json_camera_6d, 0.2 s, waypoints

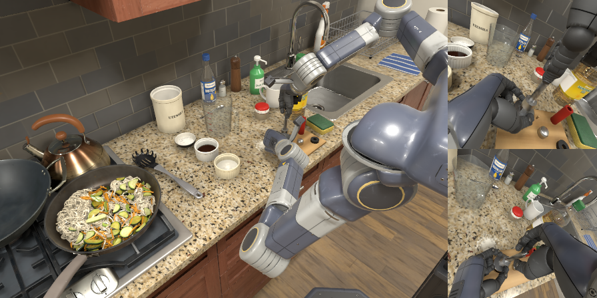R 211 -124 1040, 4 76 64, -11 -64 76, 15, tips 15 32 124, 24 62 125, 6 62 125, -10 40 64, -22 39 56. L 213 -49 1104, 50 -11 86, 83 34 -45, 17, tips 18 -24 124, 16 -68 125, 6 -44 67, -10 -42 60, -21 -41 54. Base. Camera 759, -4 -77 -64
{"right": {"position": [0.211, -0.124, 1.040], "rotation": [-0.993, 0.103, -0.054, -0.107, -0.636, 0.764], "gripper": 0.015, "thumb": [0.015, 0.032, 0.124], "index": [0.024, 0.062, 0.125], "middle": [0.006, 0.062, 0.125], "ring": [-0.010, 0.040, 0.064], "little": [-0.022, 0.039, 0.056]}, "left": {"position": [0.213, -0.049, 1.104], "rotation": [0.241, -0.936, -0.257, 0.829, 0.336, -0.447], "gripper": 0.017, "thumb": [0.018, -0.024, 0.124], "index": [0.016, -0.068, 0.125], "middle": [0.006, -0.044, 0.067], "ring": [-0.010, -0.042, 0.060], "little": [-0.021, -0.041, 0.054]}, "base": [0.000, 0.000, 0.000]}

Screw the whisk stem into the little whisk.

{"right": {"position": [0.211, -0.124, 1.042], "rotation": [-0.855, 0.362, -0.372, -0.517, -0.533, 0.670], "gripper": 0.019, "thumb": [0.015, 0.031, 0.124], "index": [0.024, 0.063, 0.125], "middle": [0.007, 0.066, 0.125], "ring": [-0.010, 0.040, 0.065], "little": [-0.021, 0.040, 0.056]}, "left": {"position": [0.213, -0.045, 1.108], "rotation": [0.237, -0.937, -0.258, 0.831, 0.333, -0.445], "gripper": 0.015, "thumb": [0.015, -0.027, 0.124], "index": [0.015, -0.069, 0.125], "middle": [0.006, -0.044, 0.070], "ring": [-0.010, -0.041, 0.062], "little": [-0.021, -0.040, 0.056]}, "base": [0.000, -0.001, 0.000]}
